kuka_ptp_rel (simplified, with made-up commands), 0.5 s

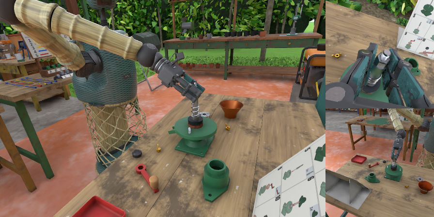R joints 137 41 37 113 -129 -32 -94, 863 -194 219, 80 18 -57, 22 -97 0, 21. Torso joints 503. Base. Camera 1207 -729 453, -63 66 -41, 74 66 -8

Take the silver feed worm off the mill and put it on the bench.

PTP_REL {A1 2.06, A2 -0.44, A3 -0.35, A4 -0.42, A5 3.70, A6 0.51, A7 -2.54}
GRIP(12.0)
